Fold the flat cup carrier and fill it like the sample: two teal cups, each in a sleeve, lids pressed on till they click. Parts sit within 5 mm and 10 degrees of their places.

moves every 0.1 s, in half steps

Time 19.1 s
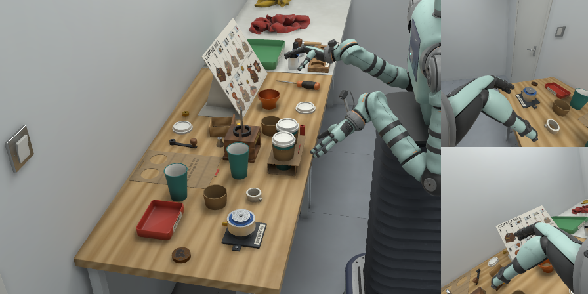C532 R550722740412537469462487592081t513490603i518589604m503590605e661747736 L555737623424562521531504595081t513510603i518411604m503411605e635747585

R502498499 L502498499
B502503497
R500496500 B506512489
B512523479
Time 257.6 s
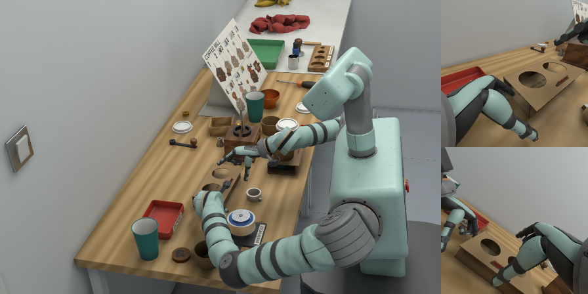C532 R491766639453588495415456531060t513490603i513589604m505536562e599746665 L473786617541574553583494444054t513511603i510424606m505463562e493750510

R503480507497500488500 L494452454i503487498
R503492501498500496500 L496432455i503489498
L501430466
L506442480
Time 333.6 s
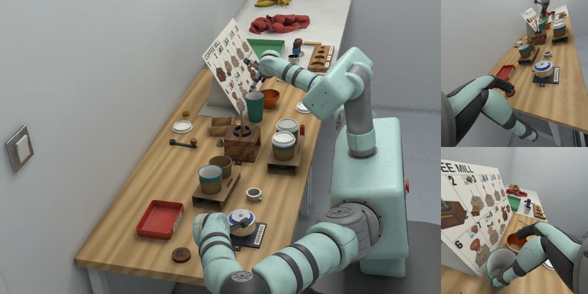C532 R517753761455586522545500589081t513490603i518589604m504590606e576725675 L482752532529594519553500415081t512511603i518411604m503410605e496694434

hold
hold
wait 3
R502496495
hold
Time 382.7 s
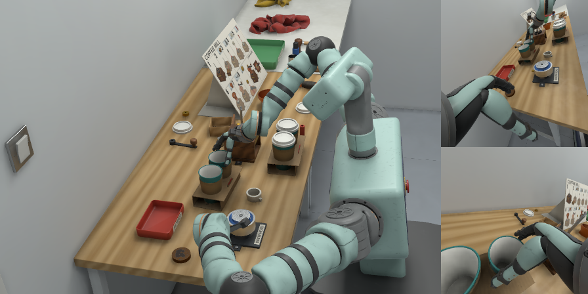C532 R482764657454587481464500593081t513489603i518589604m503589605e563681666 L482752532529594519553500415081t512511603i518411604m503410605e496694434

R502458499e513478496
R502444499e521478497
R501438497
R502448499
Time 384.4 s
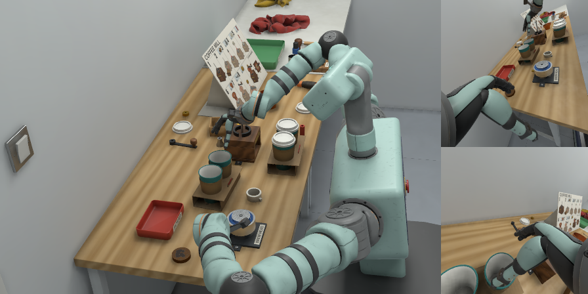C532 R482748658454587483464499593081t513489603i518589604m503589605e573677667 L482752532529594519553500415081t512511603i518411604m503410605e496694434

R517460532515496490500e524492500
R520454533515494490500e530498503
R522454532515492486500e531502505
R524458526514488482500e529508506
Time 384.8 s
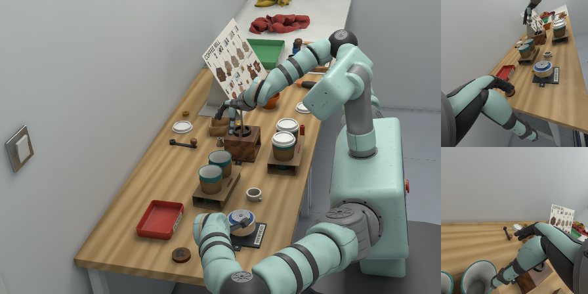C532 R486739666462592492459491591081t513489603i518589604m503589605e581677668 L482752532529594519553500415081t512511603i518411604m503410605e496694434

R523464516511484481500e528516509
R522470505508480480500e522520509
R517476494505474482500e513524509
R512480483503470483500e506522508
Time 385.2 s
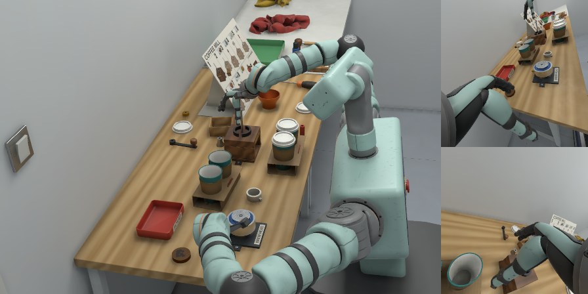C532 R491733668477597493444492582081t513489603i518589604m503589605e587683671 L482752532529594519553500415081t512511603i518411604m503410605e496694434

R508482476503468483500e497520508
R504486471502470486500e494522510
R502486472501474488500e490514507
R503488479500480491500
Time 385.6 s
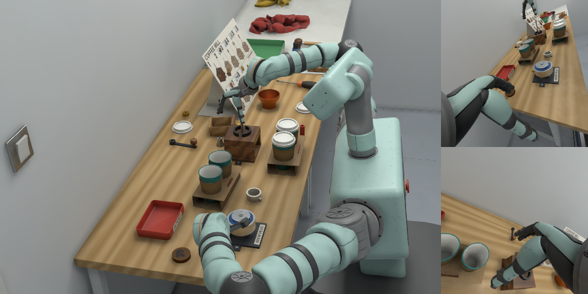C532 R491731663489599491428498569081t513489603i518589604m503589605e586688673 L482752532529594519553500415081t512511603i518411604m503410605e496694434

R503492488500486496500
R504496494
hold
hold
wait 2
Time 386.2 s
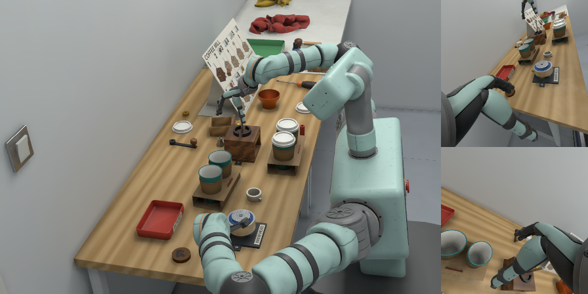C532 R491730661492599491422500563081t513489603i518589604m503589605e585689673 L482752532529594519553500415081t512511603i518411604m503410605e496694434

hold
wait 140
B499496502
B496489506
B493481511
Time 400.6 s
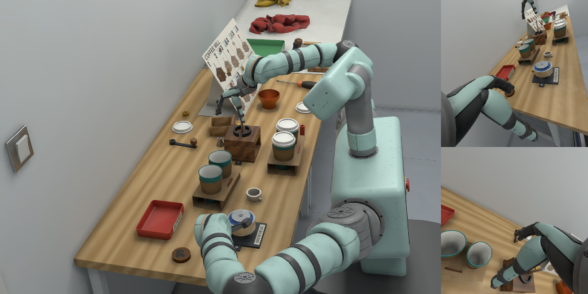C532 R491730662493599491421500562081t513489603i518589604m503589605e585689675 L483753533529594519554500416081t512511603i518411604m503410605e498694435

B490473516
B488465520
B486458524
B484452527
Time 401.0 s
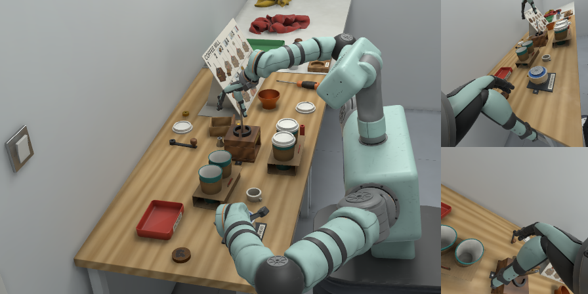C532 R493730671493599490418500557081t513489603i518589604m503589605e585689689 L493752542527594521560500420081t512511603i518411604m503410605e513694444

B482447530
B480442533
B479439535
B479437536
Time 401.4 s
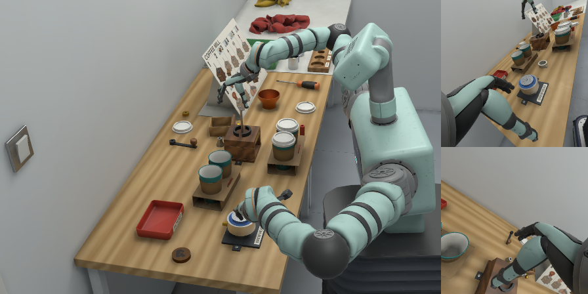C532 R494730685494599489412500548081t513489603i518589604m503589605e583689711 L507752557525594524568500426081t512511603i518411604m503410605e536694460

B479435537
B479435537
B479436537
B480438536
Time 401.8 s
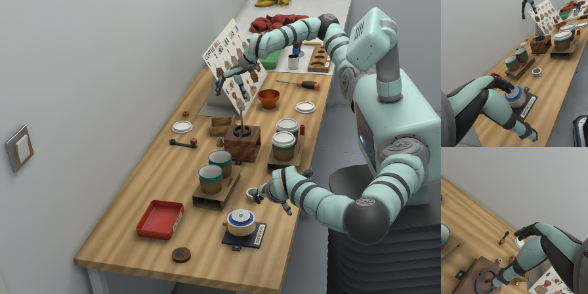C532 R492730700496599489407500537081t513489603i518589604m503589605e578689736 L521752575522594526576500435081t512511603i518411604m503410605e560694482

B481441533
B482446530
B483451528
B485457525
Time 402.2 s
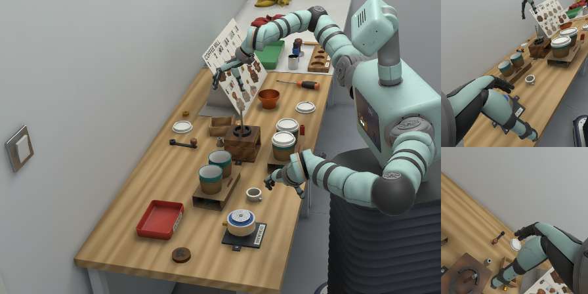C532 R490730713497599488404500529081t513489603i518589604m503589605e572689757 L530752590520594528581500442081t512511603i518411604m503410605e579694502

B487463521
B490471517
B493479513
B495487508
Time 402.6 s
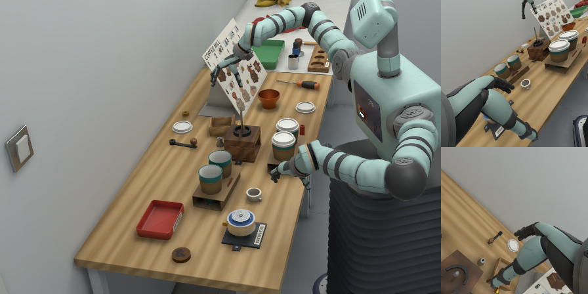C532 R489730719497599488403500524081t513489603i518589604m503589605e568689769 L534752598518594529584500446081t512511603i518411604m503410605e589694514

hold
hold
hold
hold
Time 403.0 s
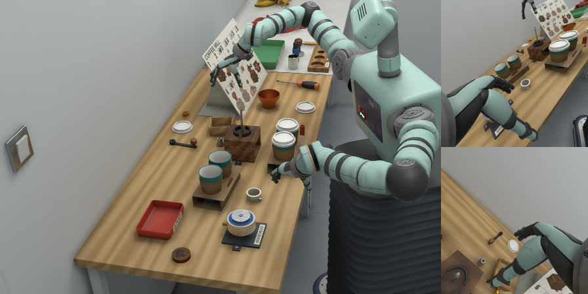C532 R488730718497599488403500524081t513489603i518589604m503589605e567689770 L534752598518594529584500446081t512511603i518411604m503410605e590694515

hold
hold
hold
hold
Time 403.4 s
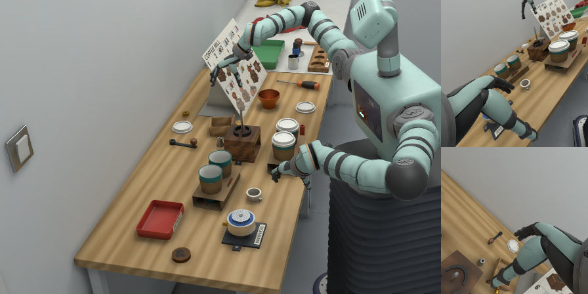C532 R488730719497599488403500524081t513489603i518589604m503589605e568689770 L534752598518594529584500446081t512511603i518411604m503410605e589694515

hold
hold
hold
hold
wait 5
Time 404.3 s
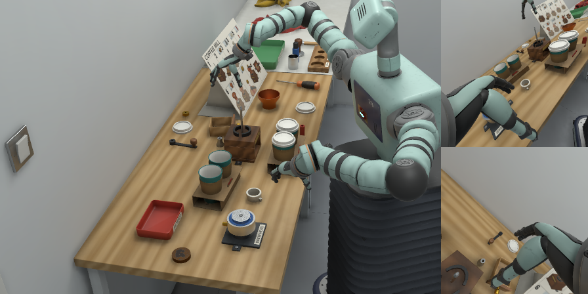C532 R488730719497599488403500524081t513489603i518589604m503589605e568689770 L534752598518594529584500446081t512511603i518411604m503410605e589694515

hold
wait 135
R495504507
R482514518500502500500
R461530530500504500500
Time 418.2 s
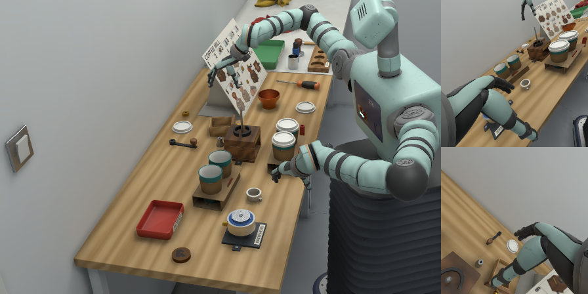C532 R486731720497599488403500524081t513489603i518589604m503589605e566692770 L534752598518594529584500446081t512511603i518411604m503410605e589694515

R447542541500504500500
R439548545500504500500
R437550548501504502500
R434552547501506502500
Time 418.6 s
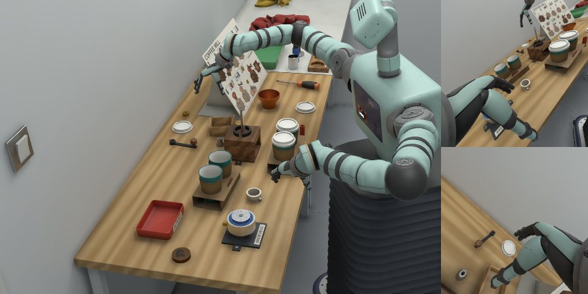C532 R471744732497599488404501528081t513489603i518589604m503589605e560707769 L534752598518594529584500446081t512511603i518411604m503410605e589694515

R436556546501506502500
R438558545501506502500
R439560545
R441562544504504503500
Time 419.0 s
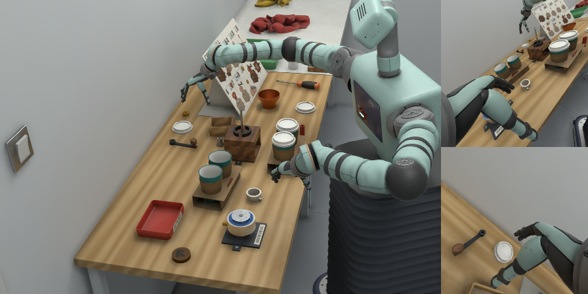C532 R457757742497599488405501531081t513489603i518589604m503589605e552720764 L534752598518594529584500446081t512511603i518411604m503410605e589694515

R443562543504506503500
R444560540501506502500
R447556537501506502500
R460542528
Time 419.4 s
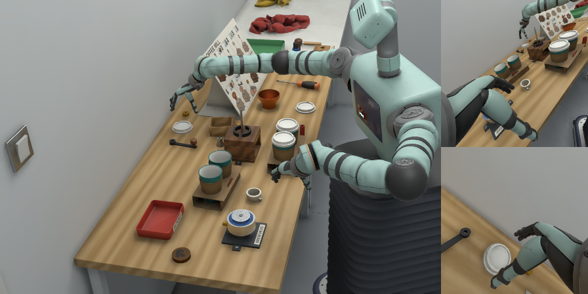C532 R444771750497599488406501535081t513489603i518589604m503589605e543729755 L534752598518594529584500446081t512511603i518411604m503410605e589694515

R477524518
R491508509
R499498503501502502500
hold
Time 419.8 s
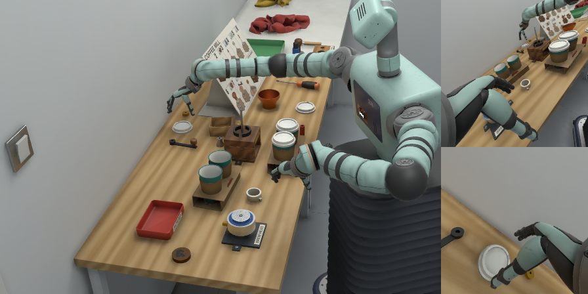C532 R442773752496599488406500535081t513489603i518589604m503589605e540730752 L534752598518594529584500446081t512511603i518411604m503410605e590694515

hold
hold
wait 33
R502514499
R502530499
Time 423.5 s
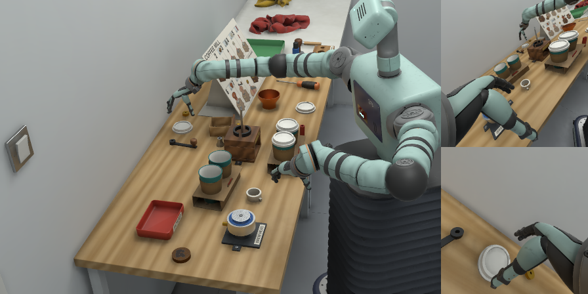C532 R442774752496599488407500536081t513489603i518589604m503589605e540731751 L534752598518594529584500446081t512511603i518411604m503410605e589694515

R502544499
R501550497
R503542496
R503528496
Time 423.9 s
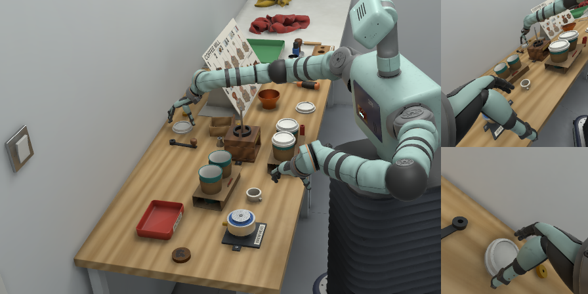C532 R441785752496599488407500536081t513489603i518589604m503589605e539735749 L534752598518594529584500446081t512511603i518411604m503410605e589694515

R504512500
hold
R504496498
hold
hold
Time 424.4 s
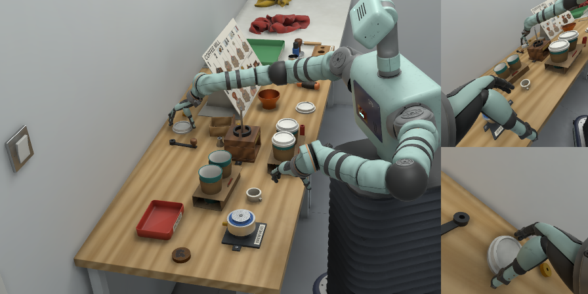C532 R442787752496599489407500536081t513489603i518589604m503589605e539736748 L534752598518594529584500446081t512511603i518411604m503410605e589694515

R502496499
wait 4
Rt500507502i499498501m500498500
Rt500510501i499496501m500495500
Ri500495501
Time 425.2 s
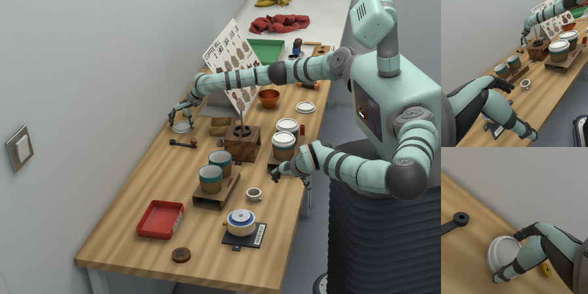C532 R442787752496599488407500536080t513494605i518586605m503587605e539736748 L534752598518594529584500446081t512511603i518411604m503410605e589694515

Ri500496500m500495500
Rt499505500i500500499m500495500
Rt500506500i500502499m500495500
Rt500501500i500507498m500495500
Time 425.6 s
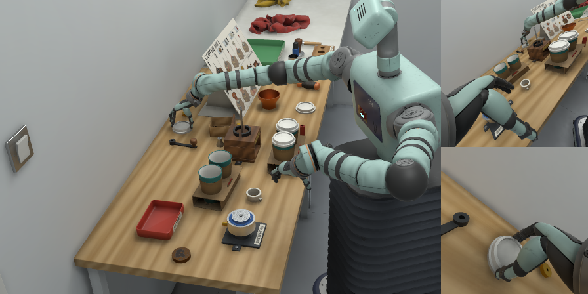C532 R442787752496599488407500536068t513501604i518581607m503581605e539736748 L534752598518594529584500446081t512511603i518411604m503410605e589694515

Rm500495500
Rm500495500
Rt500508501i500501500m500499500
Rt500514501i500496501m500499500
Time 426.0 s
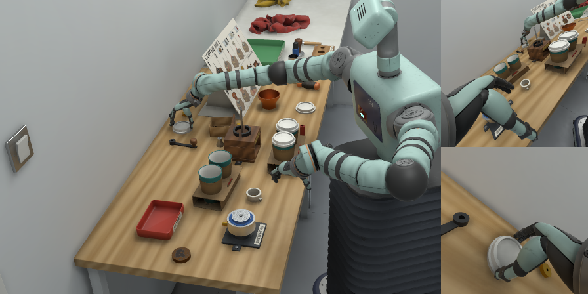C532 R442787752496599489407500536069t513501604i518585606m503580605e539736748 L534752598518594529584500446081t512511603i518411604m503410605e589694515

Rt500519500i500493502m500497500
Rt500515500m500493500
R504488498t500512499i500494501m501491500
R505476496m501490500
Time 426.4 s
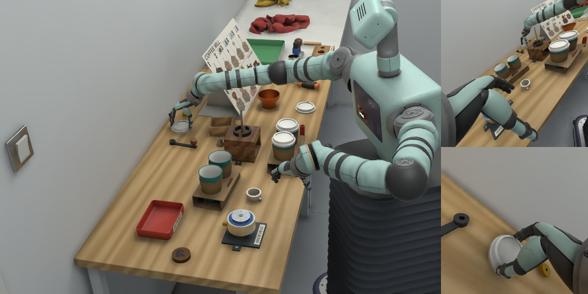C532 R442786752496599489407500536065t513504605i518582606m503582605e540736748 L534752598518594529584500446081t512511603i518411604m503410605e589694515

R509462482
R517454465i500496501m500491500
R526454443
R533458426
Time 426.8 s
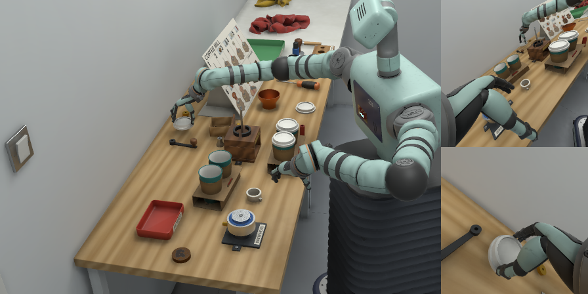C532 R446777742495599489407500536065t513504604i518582606m503581605e542734752 L534752598518594529584500446081t512511603i518411604m503410605e589694515

R536460414
R537462411
R537462411
R538462413
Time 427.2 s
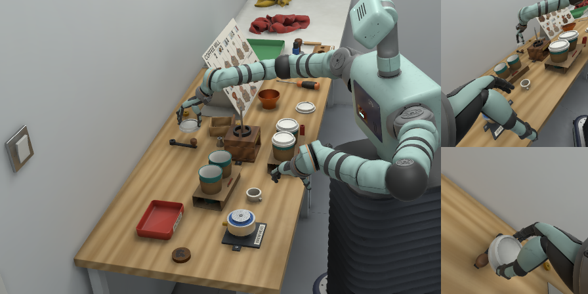C532 R453770723495599489407499536065t513504604i518582606m503581605e544733754 L534752598518594529584500446081t512511603i518411604m503410605e589694515

R538462413
R539462410
R538464408
R539468410
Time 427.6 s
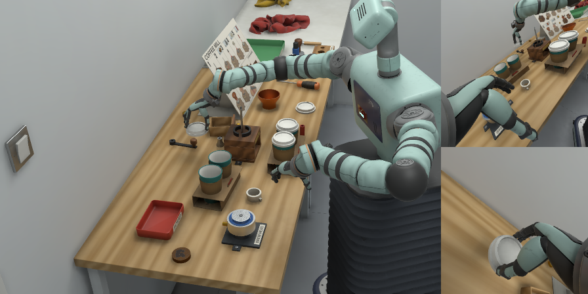C532 R461763703495599489407499536065t513504604i518582606m503581605e541733751 L534752598518594529584500446081t512511603i518411604m503410605e589694515

R539470410500502500500
R538474408
R538474408
R539474410
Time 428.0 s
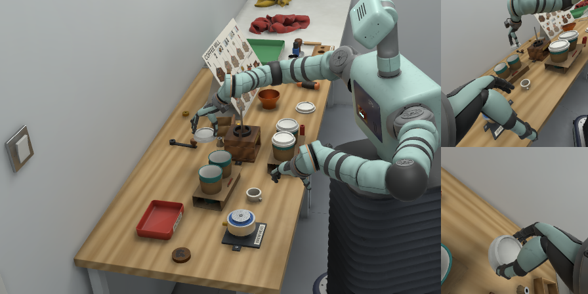C532 R469757683495599489407499537065t513504604i518582606m503581605e533733742 L534752598518594529584500446081t512511603i518411604m503410605e589694515

R539476410
R539476410
R538476413
R535478421
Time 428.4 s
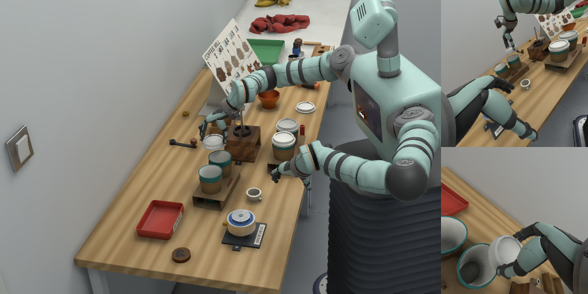C532 R477753664495599489407499537065t513504604i518582606m503581605e525731730 L534752598518594529584500446081t512511603i518411604m503410605e589694515

R529482440
R519486462
R511492481
hold
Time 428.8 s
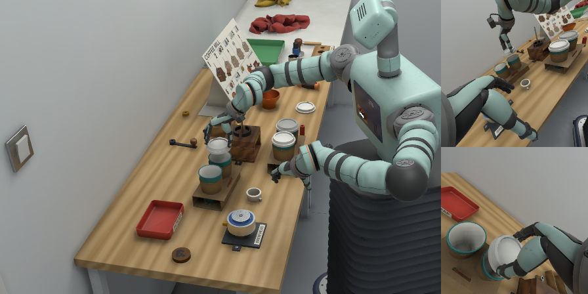C532 R481751656495599489407499537065t513504604i518582606m503581605e522728722 L534752598518594529584500446081t512511603i518411604m503410605e589694515

Rt499512500i499496501m501491500
hold
hold
R503496501
hold
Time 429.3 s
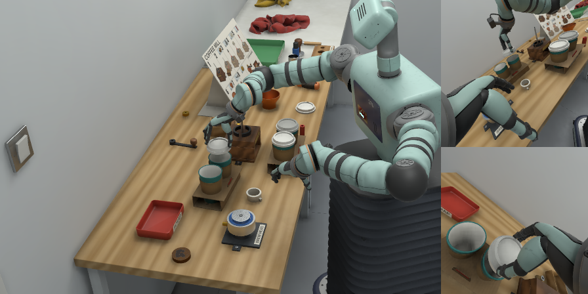C532 R481751656495599489407500537065t513504604i517582607m503581605e522728722 L534752598518594529584500446081t512511603i518411604m503410605e590694515

hold
hold
hold
hold
hold
hold
hold
hold
hold
hold
hold
hold
hold
hold
hold
hold
hold
Rt501513500m501492500
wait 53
Ri500497501m499492500
hold
hold
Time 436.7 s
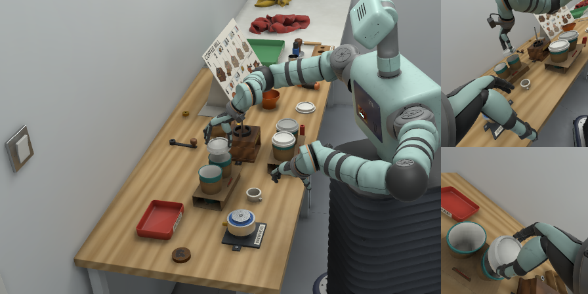C532 R481751656495599489407500537065t513504605i518582606m503581605e522728722 L534752598518594529584500446081t512511603i518411604m503410605e589694515

hold
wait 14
Rt499513500m501491500
hold
hold
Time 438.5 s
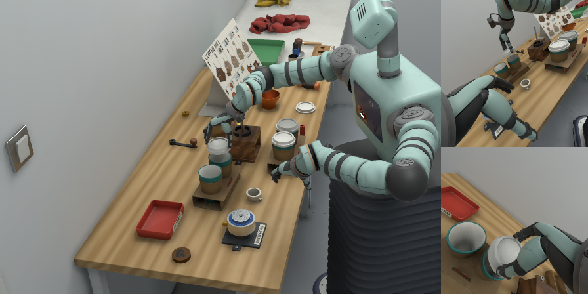C532 R481751656495599489407500537065t513504605i518582606m503581605e522728722 L534752598518594529584500446081t512511603i518411604m503410605e589694515

hold
hold
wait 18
R503508501
R504520503
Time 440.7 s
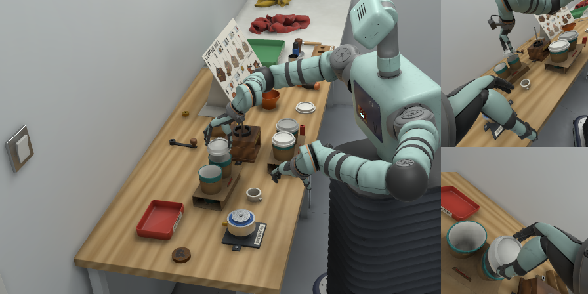C532 R481752656495599489407500537065t513504605i518582606m503581606e522729722 L534752598518594529584500446081t512511603i518411604m503410605e589694515

R504528503
R504534503
R503530501
R503524501
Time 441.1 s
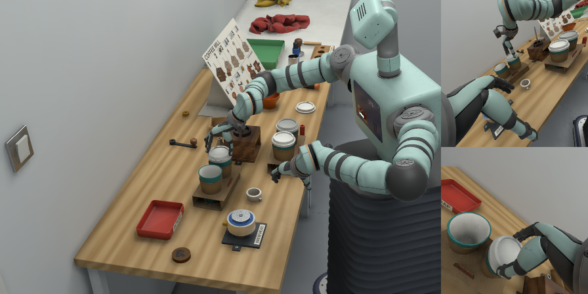C532 R481759656495599489407500537065t513504605i518582606m503581606e524734723 L534752598518594529584500446081t512511603i518411604m503410605e589694515

R501518502
R503516501
R503518501
R501520502t501513500i499496501m501493500
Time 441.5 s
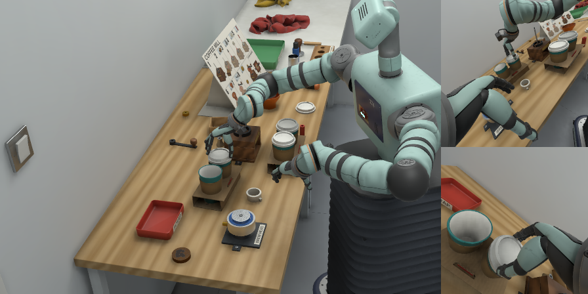C532 R481762656494599489407498537065t513504605i518582606m503581605e525735723 L535752598518594529584501446081t512511603i518411604m503410605e589694515

R501520502
hold
R500516500
R500508500
R501492502
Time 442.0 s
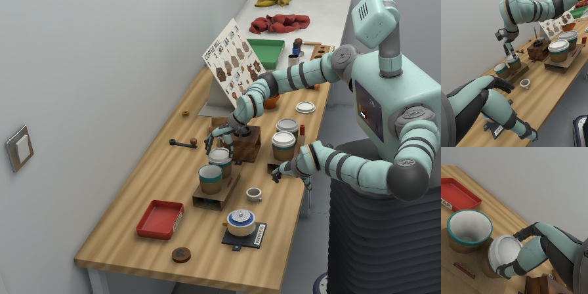C532 R481761656494599489407499537065t513504605i518582606m504582605e524735723 L535752598518594529584500446081t512511603i518411604m503410605e589694515

R501476502
R503468501
R505468502
R505480502
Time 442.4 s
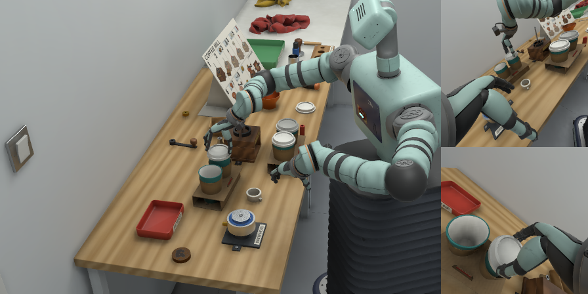C532 R480758656495599489407500537065t513504605i517582606m504582605e523732723 L534752598519594529584500446081t512511603i518411604m503410605e589694515

hold
hold
hold
hold
